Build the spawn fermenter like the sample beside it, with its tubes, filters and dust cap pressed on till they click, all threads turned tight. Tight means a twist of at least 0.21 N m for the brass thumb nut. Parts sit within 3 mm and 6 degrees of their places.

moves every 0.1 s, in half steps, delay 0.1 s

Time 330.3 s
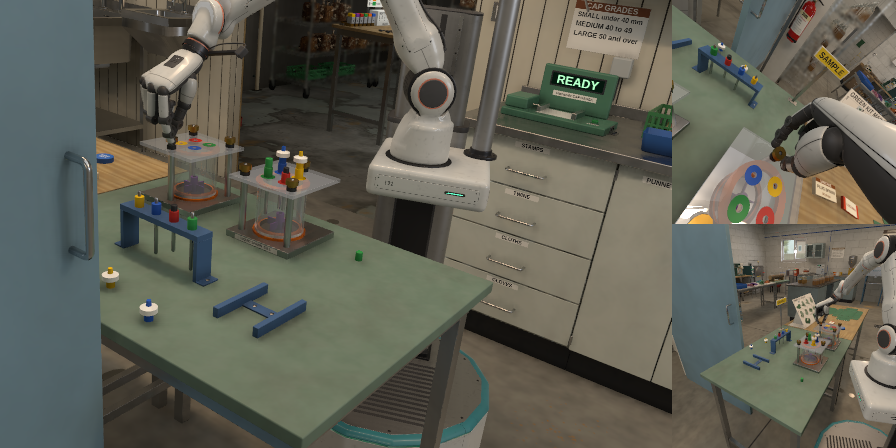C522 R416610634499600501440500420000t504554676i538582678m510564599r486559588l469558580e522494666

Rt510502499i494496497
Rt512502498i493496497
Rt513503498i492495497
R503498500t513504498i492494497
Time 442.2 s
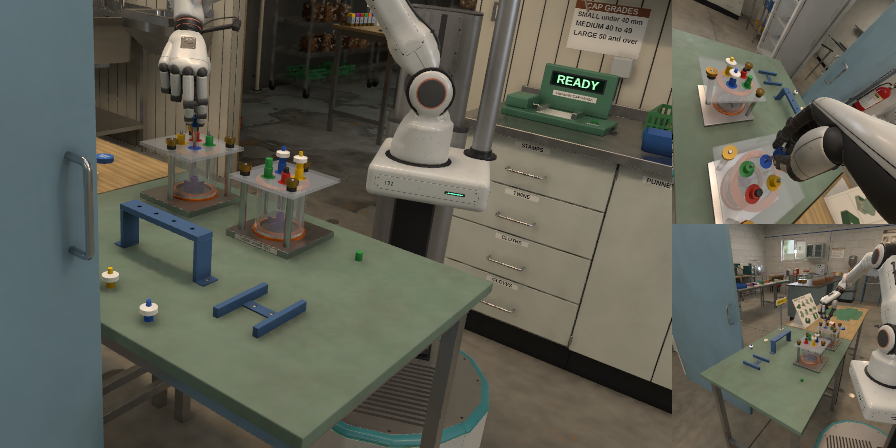C522 R428603640503600499514498401005t520554676i536580678m508579677r486561580l469559573e512501669

R501550499
R503538500
R503526500
R503522500t506531487i494479491m500488494l500500499
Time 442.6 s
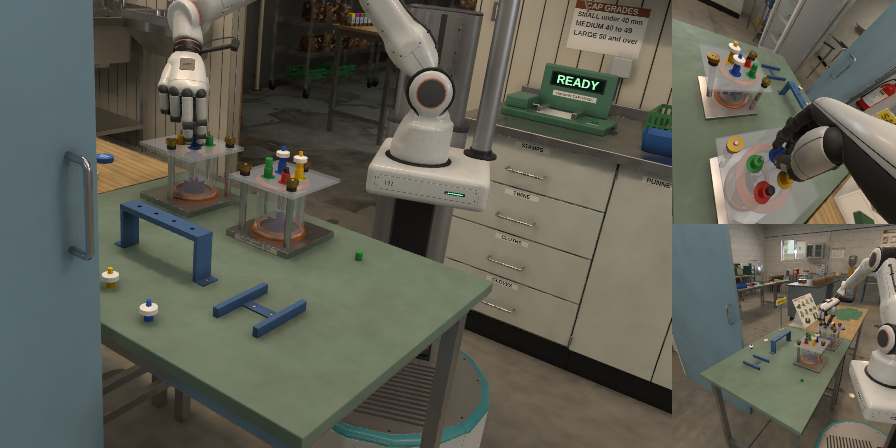C522 R428612640503600499514499401005t520554676i535580678m508579677r485561580l469559573e509503669

R501526499t507532487
R501526499t506534485i495481492m499486493
hold
Rt506535485
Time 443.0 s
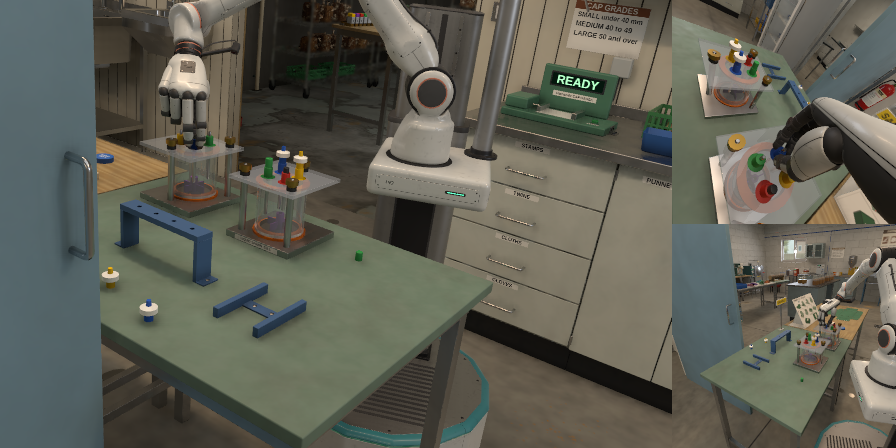C522 R428613640502600498514498401005t519553676i534580678m508578676r485561579l468559572e509504670

R503522497
R503510497
R503496497
R503494497
hold
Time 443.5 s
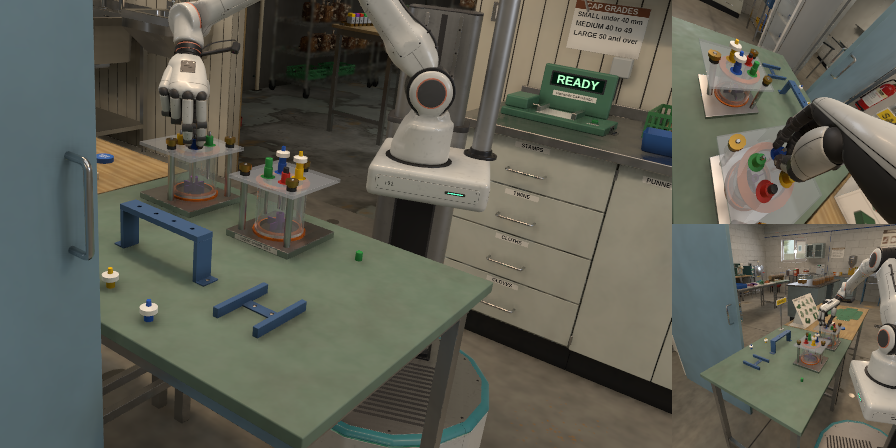C522 R428613641503600499514498401005t519553676i534581678m507578676r485561579l468559572e509504669

hold
Rt503518494i498490497m500493497
R500494497t501500500i500499500m500499500
R500492497t500499500i500501500m500501500
R501492499t500499500i499502500m500502500
Rt500499499i499502499m500503499
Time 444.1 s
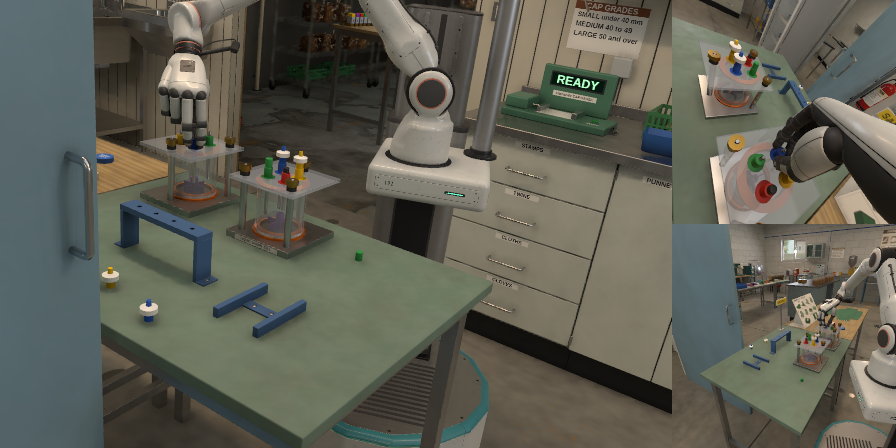C522 R428612640503600499514498401009t519550676i535582679m507579677r485561579l468559572e509503669

Rt500499499i500502499
Rt501494500i500507500m500508501r500498505l501498504
Rt502493500i500506500m501507501
Rt502495501i499504500m501505501r501496506l501497508
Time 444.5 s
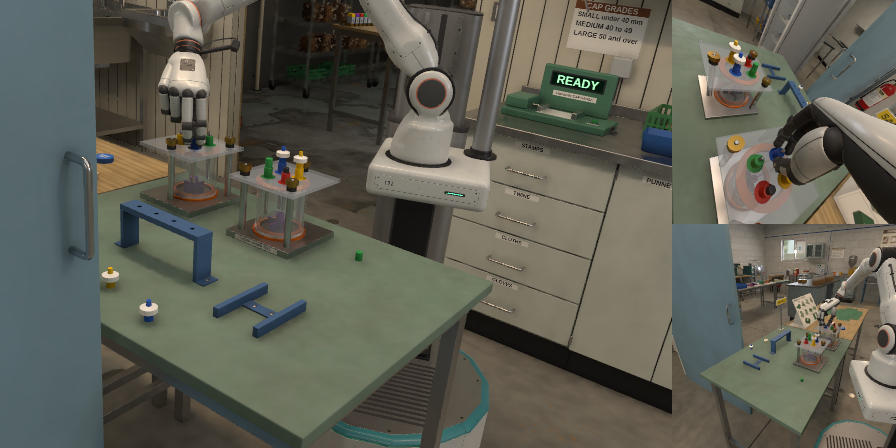C522 R428611640503600499514498401019t520546676i534588678m507586677r485559582l469558574e509503669

R503496500t501497501i499502500m501503501r500498507l500499505
R503478500t500498501i500502500m501504501r500499506l501499503
R501460499500502500500t500498500r500501505l501500502
R495450494500510500500r500500503l501500502
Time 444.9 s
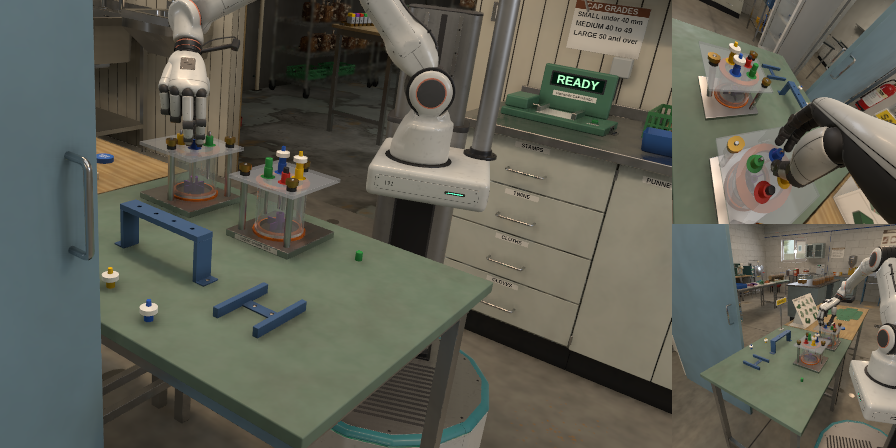C522 R428609640503600499514498401028t521542677i534591678m509591678r486557590l469556580e511502669

R486454491501520501500r500500503l501500502
R479466486501528501500l500500503
R478478485501532501500
R478486485501534501500l501500502
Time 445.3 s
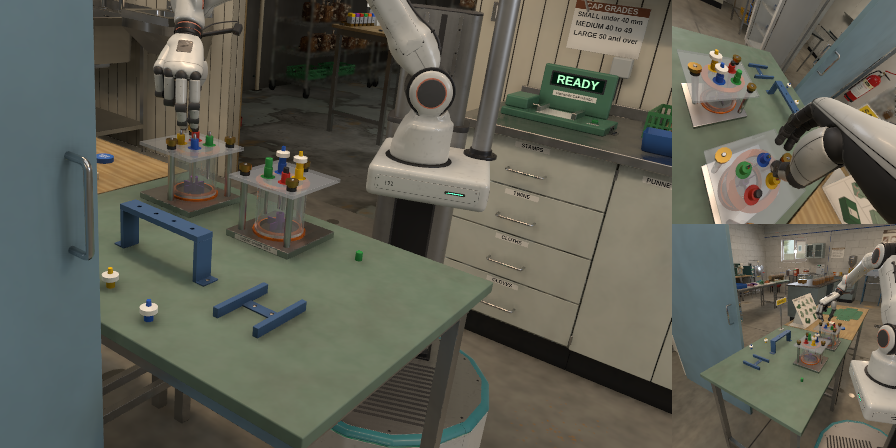C522 R424600638502600499498499400030t521541676i534592678m509592678r486557594l469556584e515499669

R478490485500534503500
R477496483501532504500
R478504485501530504500
R484520488501526504500
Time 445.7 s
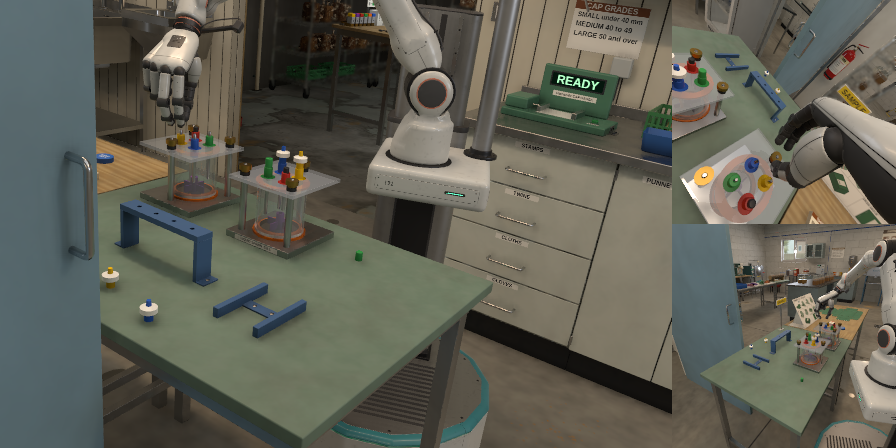C522 R418599635502600500473501404030t521541676i534592678m509592678r486557594l470556585e518497667

R489536494500518503500
R496530496500508503500
hold
hold
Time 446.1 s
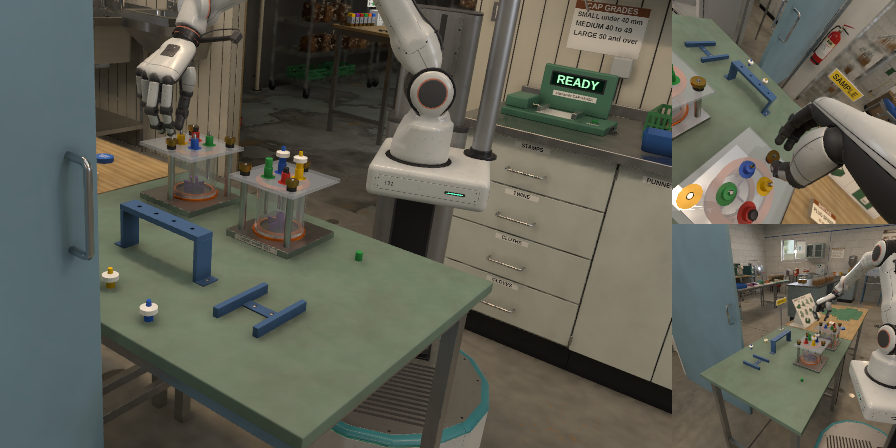C522 R416605634501600500463501407030t521541676i534592678m509592678r486557594l470556585e518497667

hold
hold
hold
hold
R500520500
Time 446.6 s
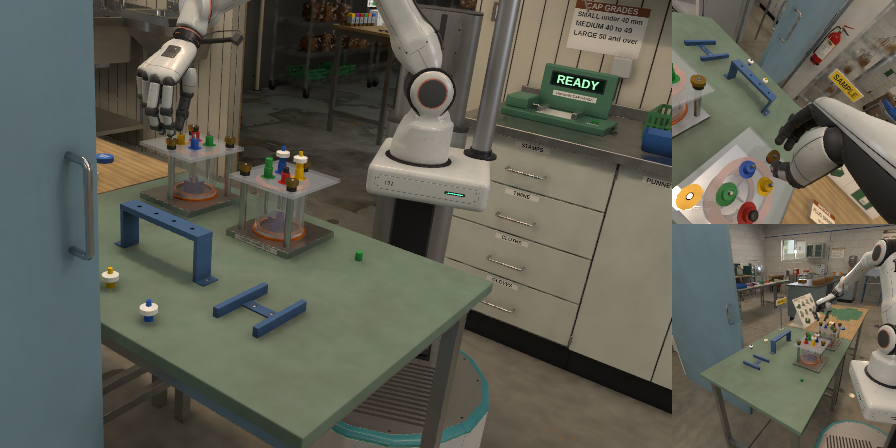C522 R416605634500600500463500407030t521541676i534592678m509592678r486557594l470556585e518497667

R500538500
R501538499
R501524499
R503512500
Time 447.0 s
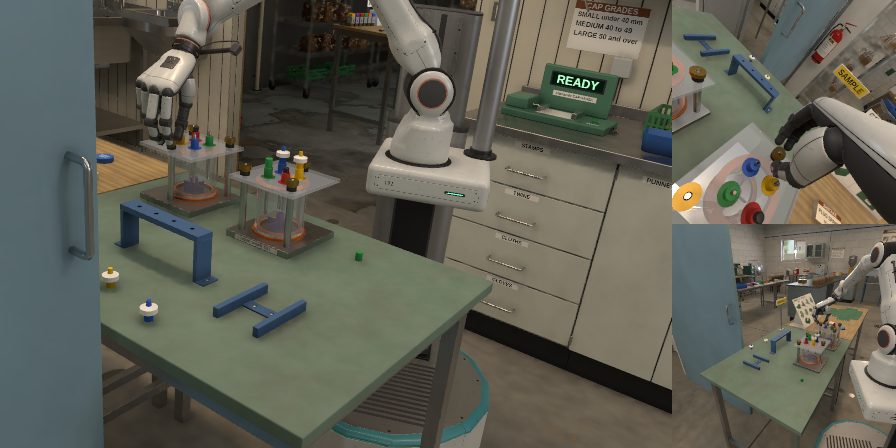C522 R416612634500600500463500407030t521541676i534592678m509592678r486557594l470556585e515499667

hold
hold
hold
Rt501505500i500495500m500494500
hold
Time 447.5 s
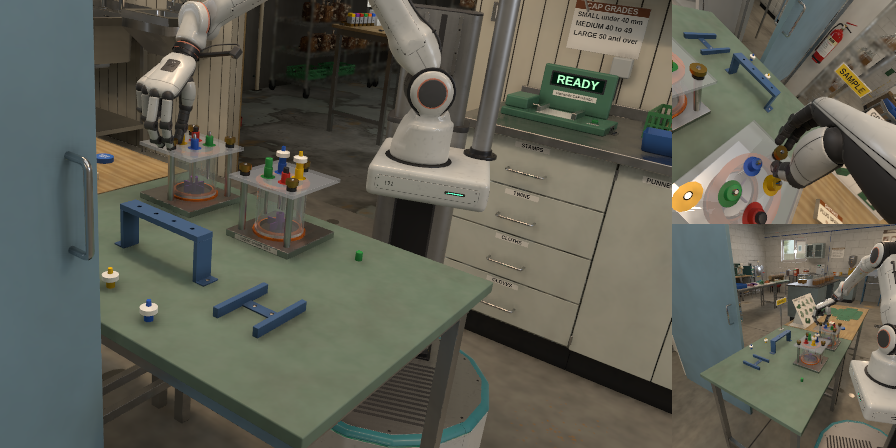C522 R416612634500600500463500407030t521541676i534592678m509592678r486557594l470556585e515499667

Ri500495500m500494500
Rt500499500i500499500m500494500
Rt501507498i499496499m500496498r500500499l500500499
Rt502523492i498489496m499490494r500501496l500500497
Rt504537486i497482494m499483491r500500496l501500496
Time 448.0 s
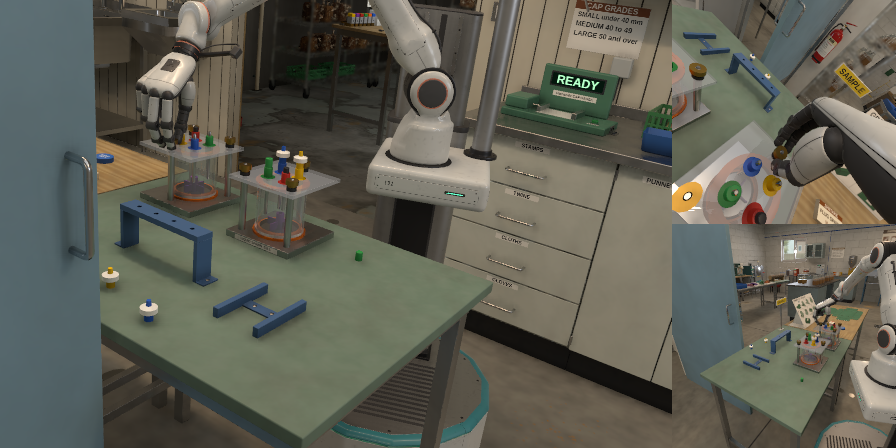C522 R416612634500600500463500407020t521545676i534587678m509586678r486557593l470556584e515499667

Rt503531489i497485495m499486494r500500496l501501496
Rt503527491i497487496m500488495r500500496l501501496
Rt504528490i497486495r500500496
Rm500487494r500501496l500501497
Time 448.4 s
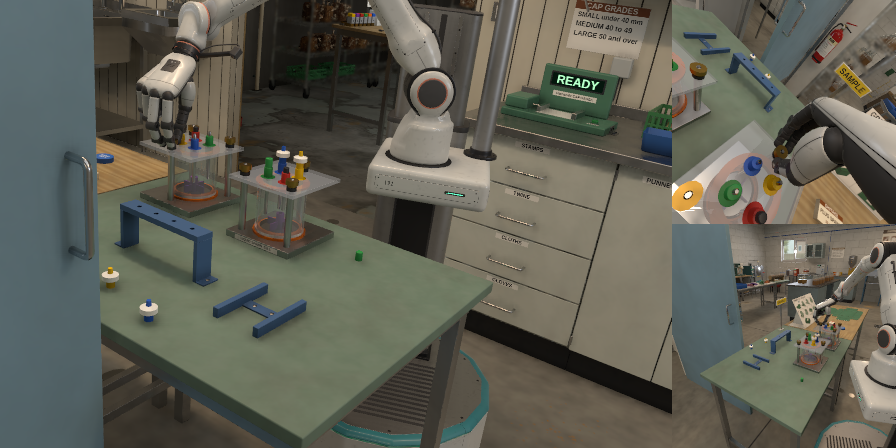C522 R416612634500600500463500407017t521547676i534586678m509584677r486557587l470557579e515499667

Rt504529489i497485495m499487494r500501496l500501497
Rt504530489m499486494r500501496l500501497
R501496499500508500500t504531488i497484494r499501496l500501497
R501496499500522500500t504533487i497483494m499485493l500501497
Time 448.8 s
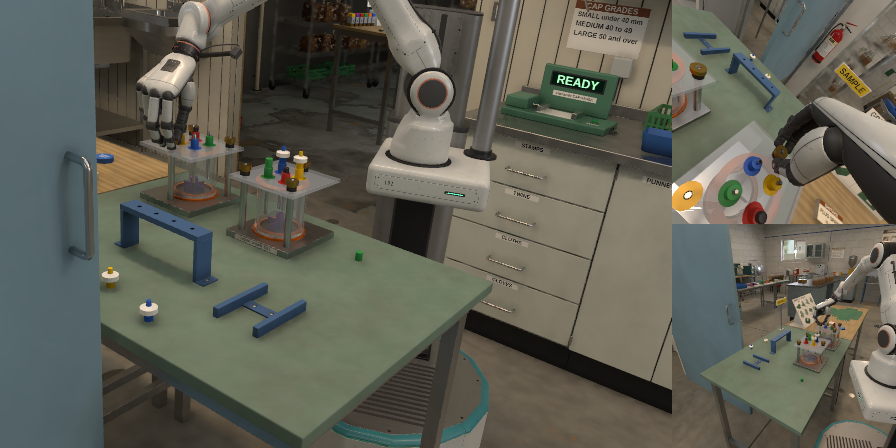C522 R416612634500600500462500407017t521547676i534586678m509584677r486558583l470558575e515499667

R501496499500530500500t505537485i497481493m499483492r499502498
R501496499501532501500t506538484
R501496499501532501500i496481493r500502499
R501496499500530503500t509538485r500502499
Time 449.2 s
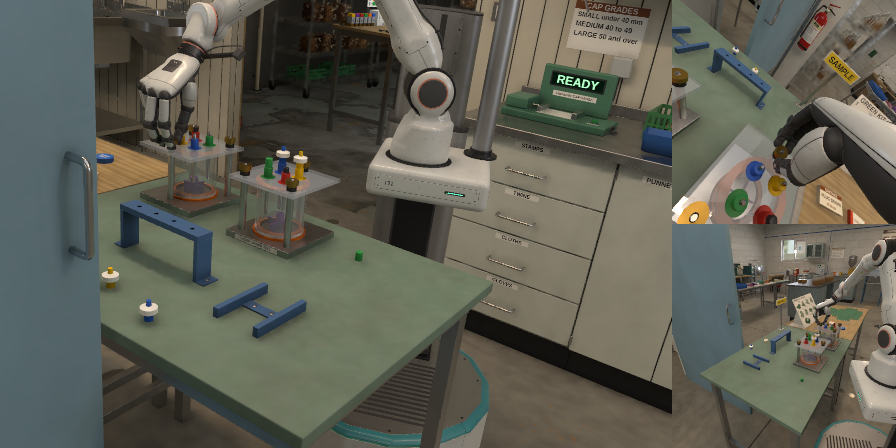C522 R416612634501600501444501417016t517548675i535585678m508584677r485560580l469559573e520496666

R501496499500528503500
R501496499501526501500t511538485
R501498499501524501500
R501496499500524500500t512538484
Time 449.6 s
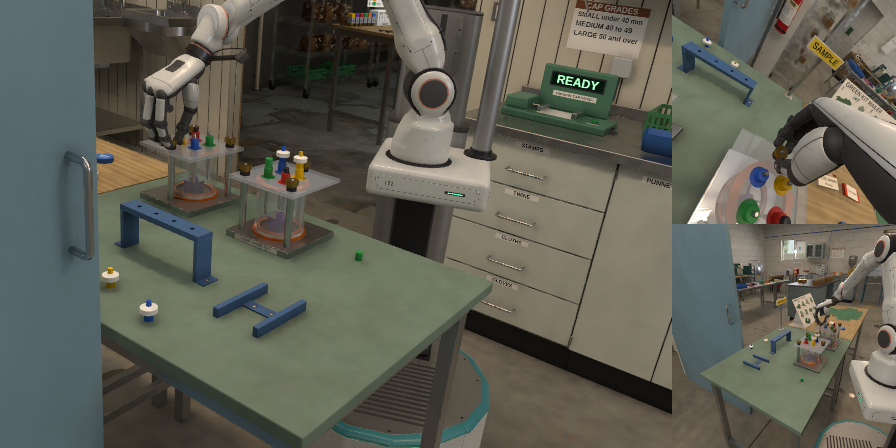C522 R416612634500600500428500430016t516548675i534585678m508584677r486561580l469559572e525493665

R501496499500524500500
R501498499501524501500
R501496499501522501500t514538484m500482491
R501496499500514500500
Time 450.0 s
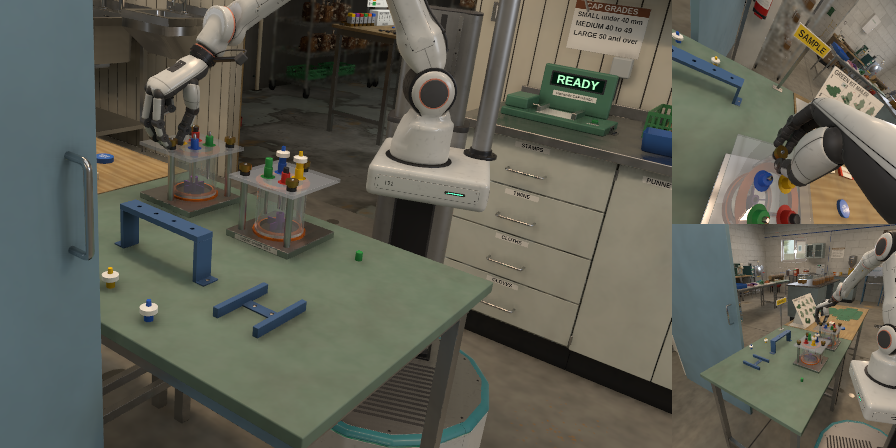C522 R416612634500600500417500444016t516548675i534585677m508585678r486561580l469559572e528492664

R500498500500510500500
R501498499501508501500
R501498499501508501500t515539484
R501498499500510500500
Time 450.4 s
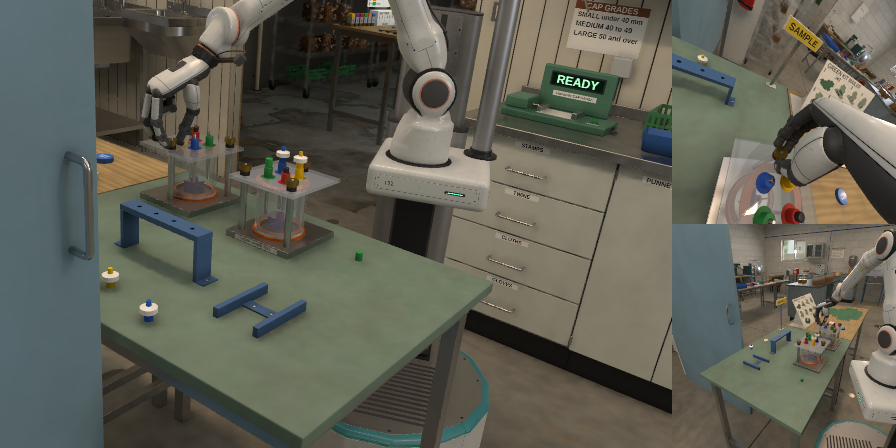C522 R416612634500600500414500449016t516547676i534584677m510585678r486561580l469559572e529491663

R501498499501510499500
R501498499501508499500t516539484i496482493m498481491
R503498500500508500500
R503498500501508501500t517539483
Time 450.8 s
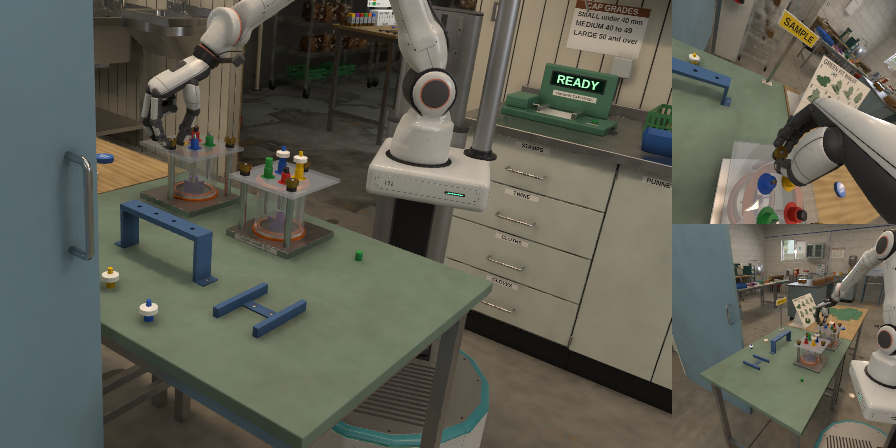C522 R416612634500600500411501454016t516547676i534584677m509585678r486561580l469559572e529491663

R503498500501510501500
R503498500500510500500
R503498500500508500500
R501498499501508499500
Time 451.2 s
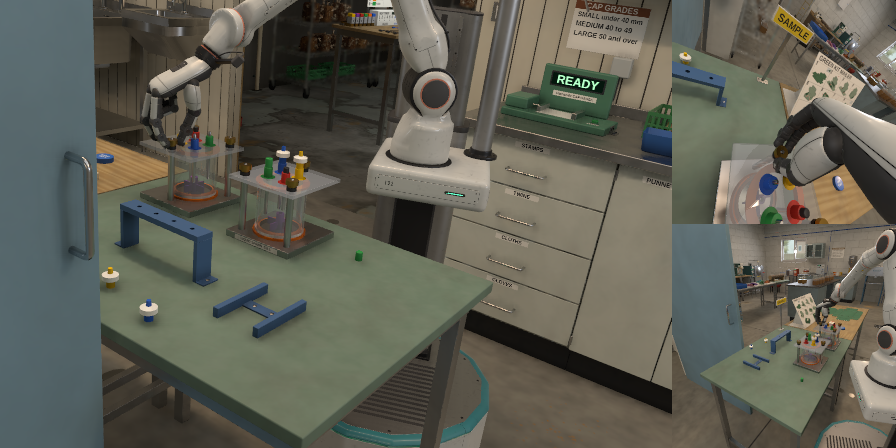C522 R416612634500600500408500460016t519547676i534585677m509585678r486561580l469559572e530491662

R501498499501510499500
R503498500500510500500
R503498500500510500500t516539483i496481492
R503498500500500500500
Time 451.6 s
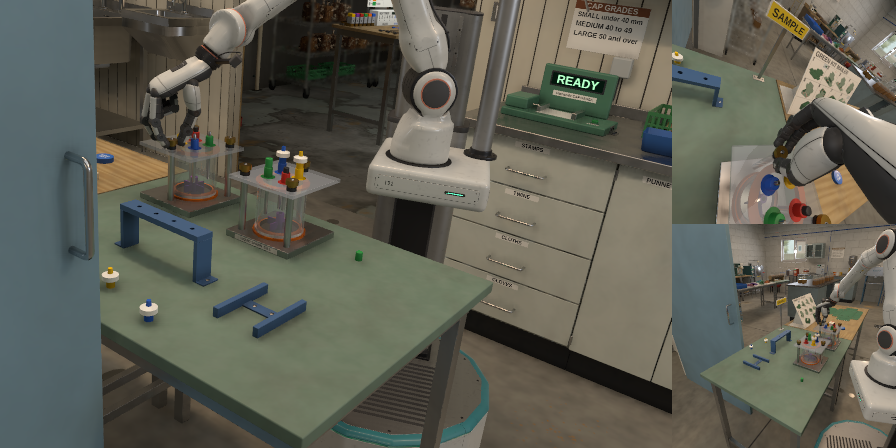C522 R416612634500600500406500465016t519548676i534585677m509585678r486561580l469559572e531490662

hold
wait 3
Rt513535486i496482493m499483492
R501496499t506516495i498492497m500492497
R501494499t500499500i500501500m501500500
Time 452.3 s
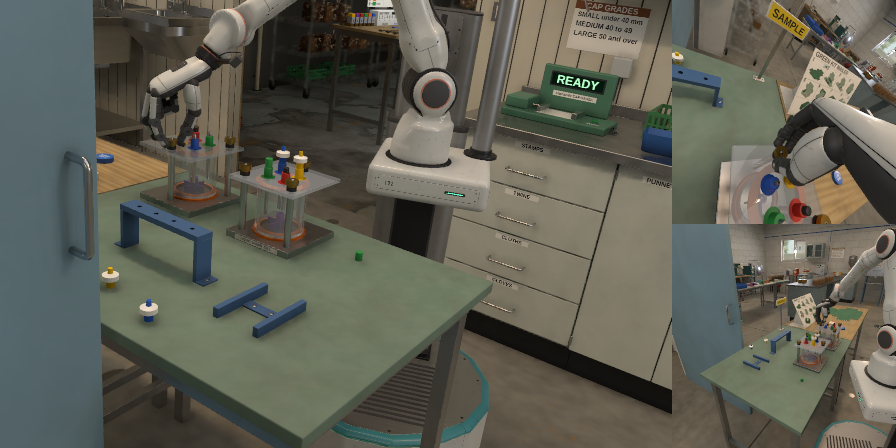C522 R416612634500600501407501464016t521547676i534585677m508585678r486561580l469559572e531490662

Rm500501500
Rt500499500i500502500m500501500
Rt501499500i500502500m499501500
Rt501498499i500504500m500503499
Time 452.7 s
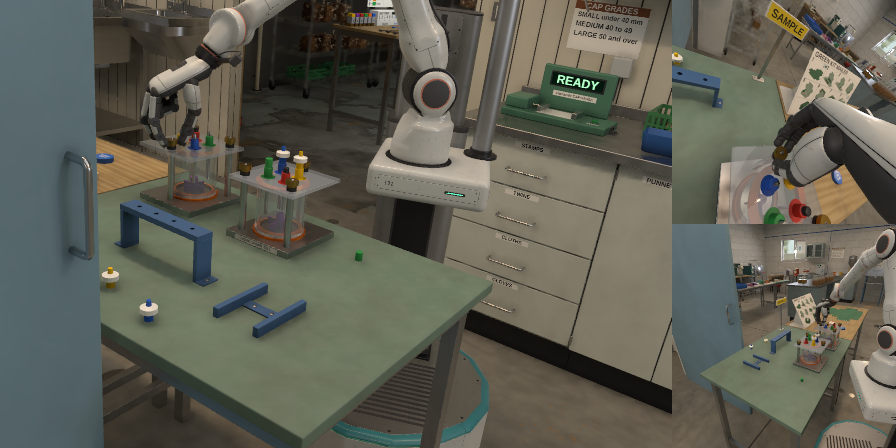C522 R416612633500600500407501464022t520544676i534587677m509588678r486561580l469559572e531490662

Rt501496500i500505500m500505499r500497504l501498505
Ri499503500r500496506l500498504
R503494500t501498501r500497509l501497508
R503476500r500499505
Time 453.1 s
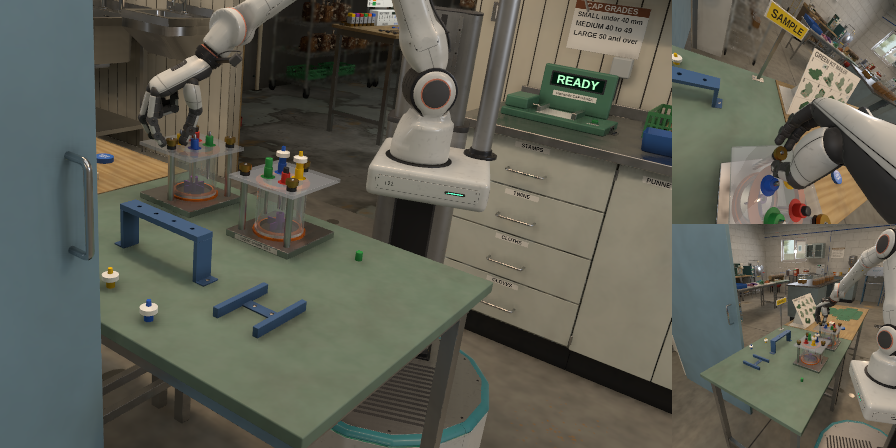C522 R416612633500600501407501464030t521540676i534591677m509592677r486558585l469557576e531490662

R503456503r500500503l501500504
R504438513500494500500t500501500r500500503l501500503
R507436529500488500500i500501501
R511454550500482500500r500500503l500500502
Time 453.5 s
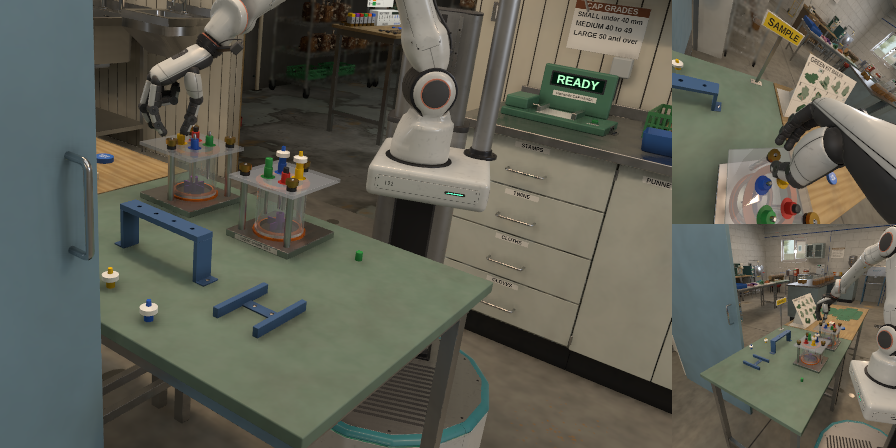C522 R416602635500600501408500462030t521541677i534591678m509593677r486557590l470556583e537488664

R513476570500474500500r500500503l500500502
R514490580500470500500
R515496587499466499500
R517502593500464497500m500499500
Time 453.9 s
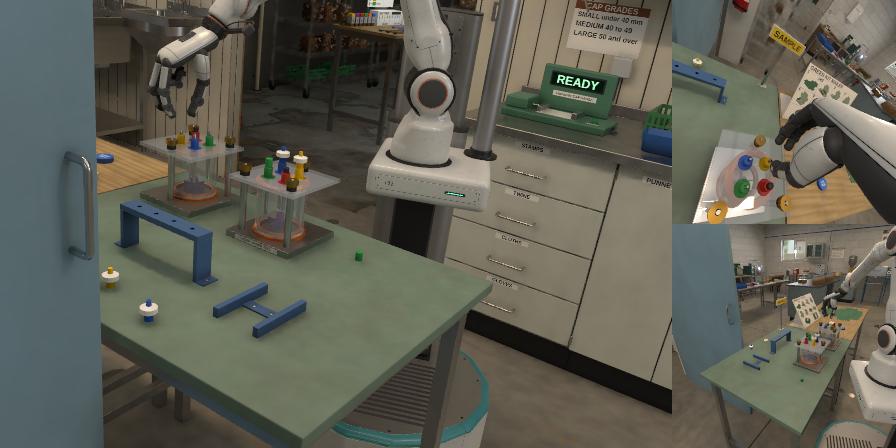C522 R419597650499600501417500444031t521541677i534592678m509593677r486557594l469555585e537488669

R516508594501464499500
R512524573500472500500
R508544544499484499500
R505542517500494497500
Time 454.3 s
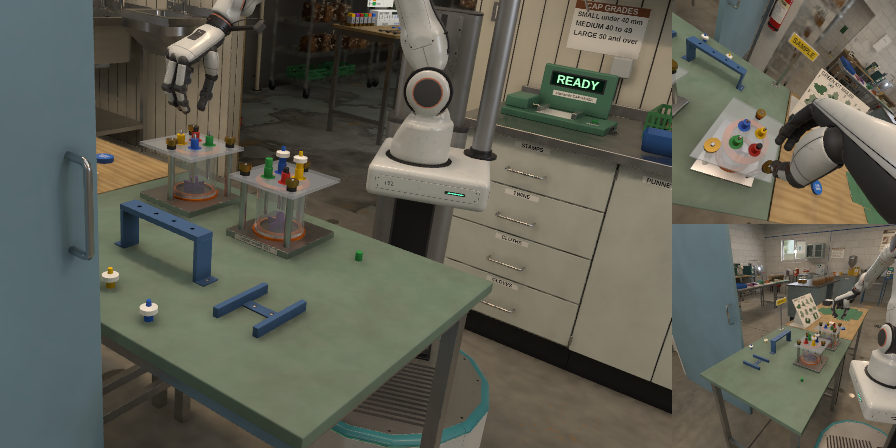C522 R421600668499600500432499427030t521541677i534592678m509592677r486557594l470555585e531491675

R504520504
R503502500
hold
hold
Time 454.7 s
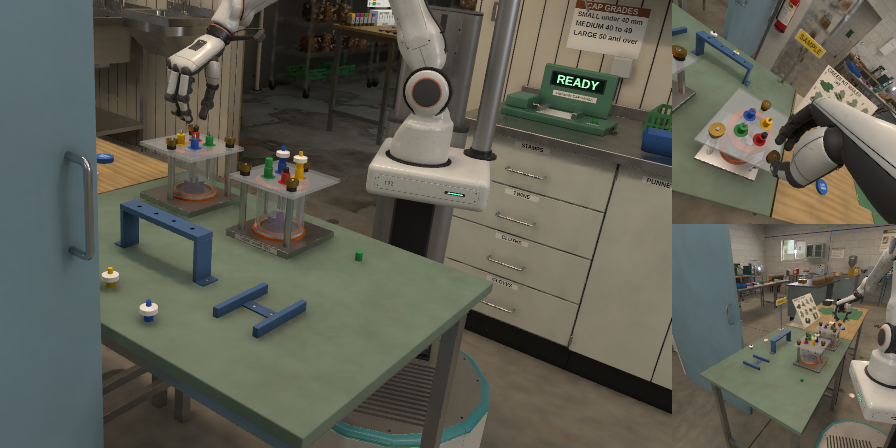C522 R422604669500600500433500426030t521541677i534592678m509592677r486557594l470555585e529491676

hold
hold
R501520499
R501538499
R501538499
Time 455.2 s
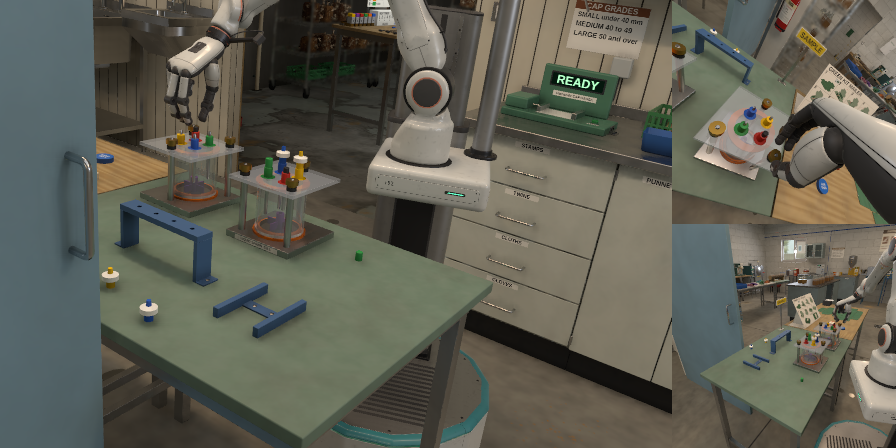C522 R422609669500600500433500426030t521541677i534592678m509592677r486557594l470555585e527492676

R501522499
R501510499501498501500
hold
R501498499
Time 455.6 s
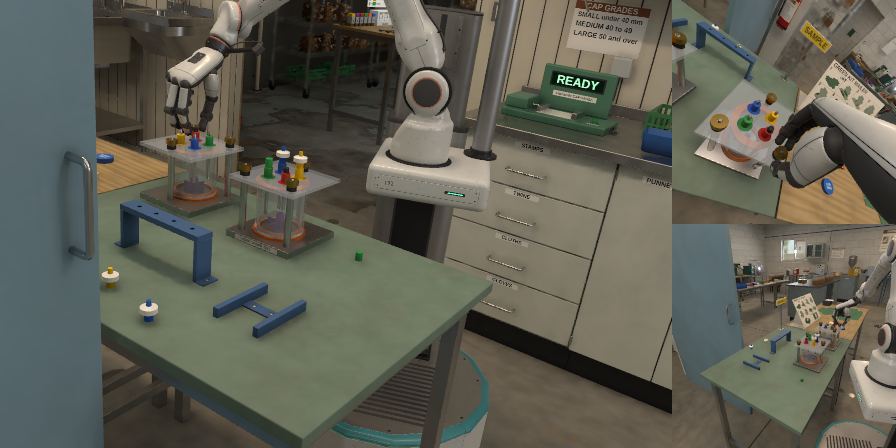C522 R422612669500600501434500425030t521541677i534592678m509592677r486557594l470555585e526493676

hold
Rt500503500i500496500m500498501
Rt500505500i500494500m500496501
Ri500493499m500495500
Rt500504500i500493500m500494500
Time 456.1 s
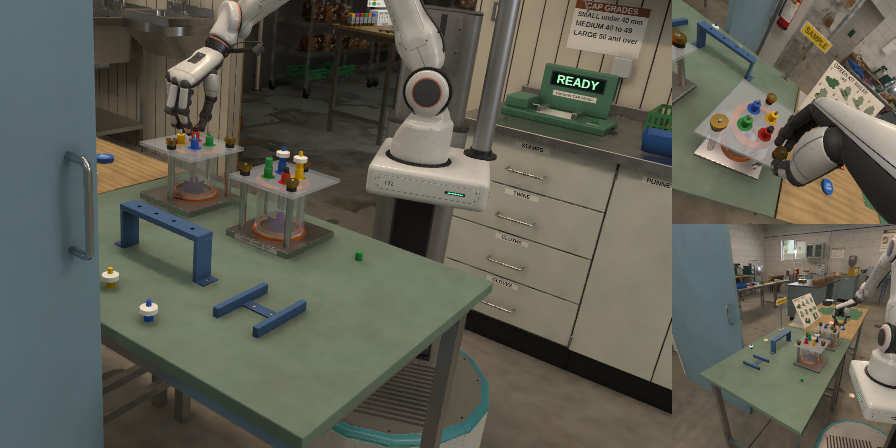C522 R422612669500600501434500425022t521544677i534587678m509588678r486557594l470555585e526493676

Rt500499500i500499500m500494500
Rt500501500i500498500m500499500
Rt501517495i498492497m500494496r500500498l501500498
Rt503531489i497484494m499488493r500500496l501500496
Rt503531489m499487494r500500496
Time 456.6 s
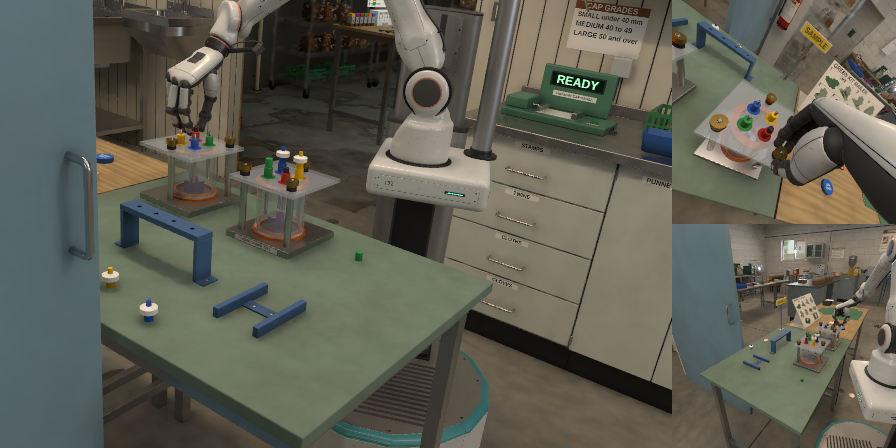C522 R422612669500600501434500425018t521546677i534585678m509585678r486557593l470555584e526493676

Ri498484495r500500496l501501496
Rt503529490r500500496l501501496
Rr500501496
Rr500501496l500501497
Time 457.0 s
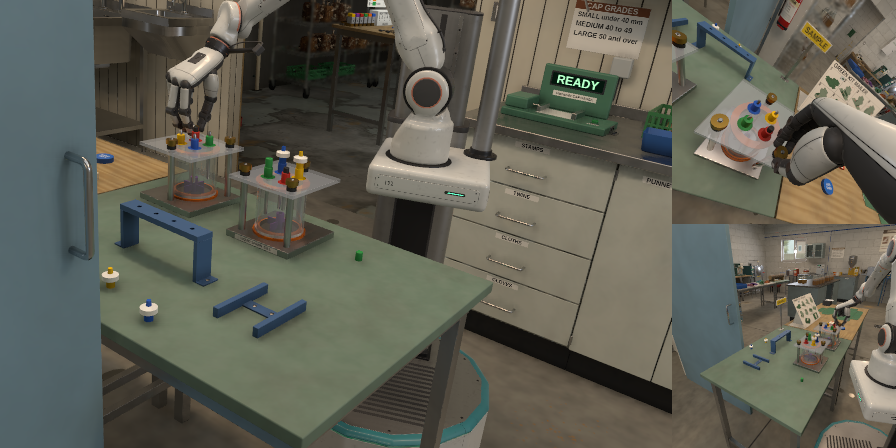C522 R422612669500600501434500425017t521547676i535585678m508584677r486557587l470556579e526493676

R501498499500502500500t504535486i496482493m500485493r500501496l500501497
R503498500500514500500t504539484i495480492m500483492r499501496l500501497
R503498500500526500500t505541483i495479491m499482491r499501496l500501497
R501498499500532500500t505540483r499501497
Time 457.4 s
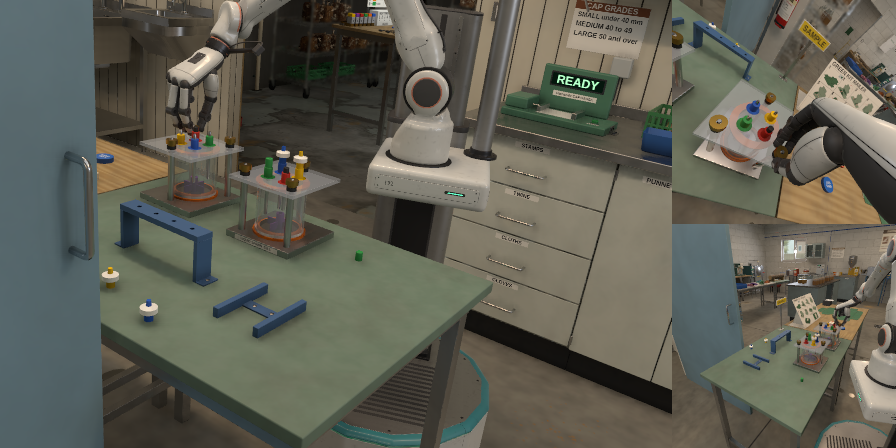C522 R422612669500600500428500430017t520547676i534584678m509585677r486558582l470558575e528492676

R501498499503532500500t506534487i497483493m499484493r500502498l500501498
R503498500503530500500t507529490i497486495m500487494r500502498l500501498
R501498501501528501500t509531489i497485495m500486494r500502499l500501499
R501498501501526501500t510535487i496483494m500483492
